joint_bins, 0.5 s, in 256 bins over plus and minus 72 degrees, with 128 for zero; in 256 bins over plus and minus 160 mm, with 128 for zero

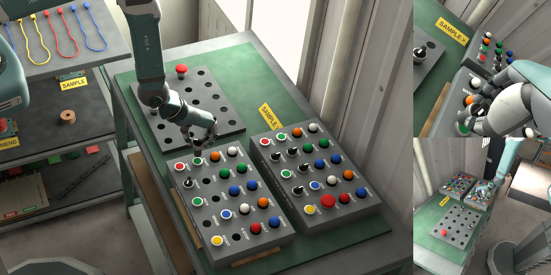R joints 25 63 113 -33 1, 514 -191 133, 0 1 -100, 91 -43 0, 22, tips 15 27 124, 21 63 126, 4 64 126. Torso joints 939. Camera -113 -1072 1276, 41 56 -72, 82 -58 2

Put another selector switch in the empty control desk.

141 133 121 130 127 19 128 128 128 128 128 128 128 128 128 128
